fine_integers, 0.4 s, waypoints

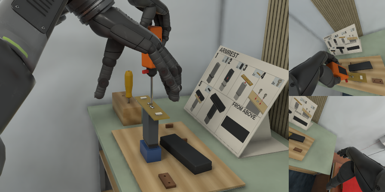R 555 -64 1061, 0 0 -100, 100 0 0, 96, tips 15 -12 123, 21 106 124, 4 106 125, -13 107 122, -28 104 102. L 626 280 1076, 1 -1 -100, -74 -68 0, 35, tips 5 -20 124, 22 -69 125, 5 -72 126, -11 -74 121, -27 -68 109. Camera 527 -570 1236, 8 94 -34, 100 -8 0
55506,-6396,106081,22215,22209,-26,9600,1493,-1194,12309,2112,10564,12424,394,10618,12530,-1256,10668,12163,-2816,10435,10223,62556,28026,107624,28692,-12587,253,3539,529,-1999,12351,2172,-6902,12538,488,-7175,12568,-1127,-7360,12062,-2748,-6756,10921

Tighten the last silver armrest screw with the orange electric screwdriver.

55588,-6319,106008,22214,22215,-22,9600,1493,-1192,12310,2112,10562,12425,393,10616,12531,-1256,10666,12164,-2816,10434,10224,62563,28141,107488,28722,-12538,131,2089,1604,-5794,11073,2097,-5300,12034,474,-6278,12301,-1131,-6378,11796,-2739,-6742,10919
